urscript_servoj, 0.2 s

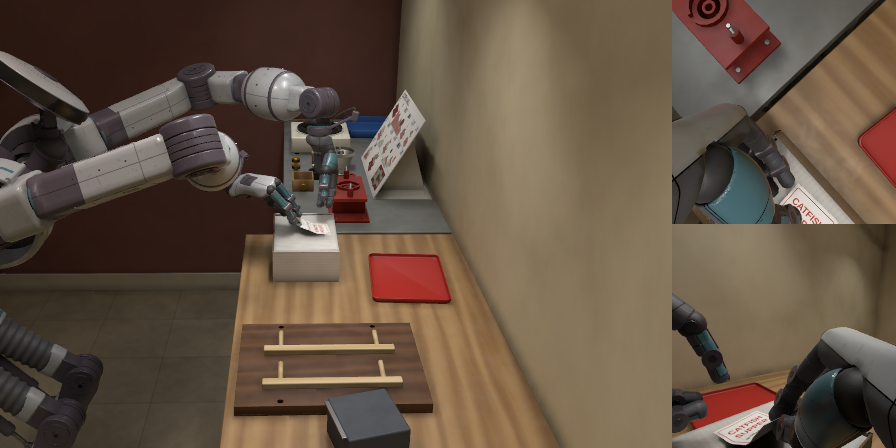R joints 149 9 -114 114 49 -115 161, 748 59 130, 70 -8 -71, 42 -76 50, 0, tips 20 53 151, 31 63 153, 6 61 153. L joints 147 38 -103 83 113 -85 123, 834 115 155, -9 -72 -68, -14 -67 73, 20, tips 22 -38 153, 30 -78 155, 6 -79 155. Torso joints 285. Base. Camera 740 -1707 866, 6 92 -40, 100 -6 3
servoj([2.6054, 0.1484, -1.9894, 1.9825, 0.8572, -2.0073, 2.8123]) # right
rq_move(255) # right
set_thumb([0.020, 0.053, 0.151]) # right
set_index([0.031, 0.063, 0.153]) # right
set_middle([0.006, 0.061, 0.153]) # right
servoj([2.5612, 0.6648, -1.8022, 1.4504, 1.9725, -1.4758, 2.1525]) # left
rq_move(213) # left
set_thumb([0.022, -0.038, 0.153]) # left
set_index([0.030, -0.078, 0.155]) # left
set_middle([0.006, -0.079, 0.155]) # left
set_torso([0.285])
set_base([0.000, 0.000, 0.0000])

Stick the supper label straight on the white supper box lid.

servoj([2.5958, 0.1425, -1.9931, 1.9831, 0.8766, -2.0091, 2.8196]) # right
rq_move(254) # right
set_thumb([0.032, 0.070, 0.144]) # right
set_index([0.029, 0.042, 0.142]) # right
set_middle([0.006, 0.060, 0.153]) # right
servoj([2.5564, 0.6438, -1.8017, 1.4482, 1.9713, -1.4643, 2.1693]) # left
rq_move(212) # left
